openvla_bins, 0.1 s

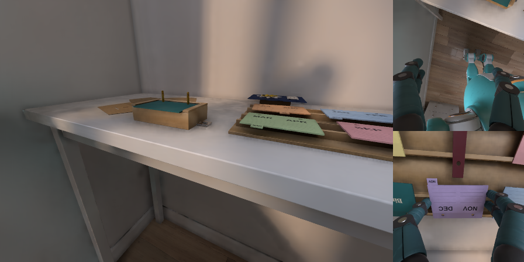R 417 -13 211, -2 93 36, -93 -15 32, 102, tips 0 -61 146, 12 59 146, -12 58 147. L -209 -152 76, 0 94 35, 98 7 -20, 126, tips 0 75 145, 12 -74 147, -12 -74 147. Base. Camera 89, 0 -94 -35

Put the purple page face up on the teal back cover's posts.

128 126 127 128 128 128 177 128 128 128 128 128 128 128 128 128 128 128 128 128 128 128 255 128 128 128 128 128 128 128 128 128 128 128 128
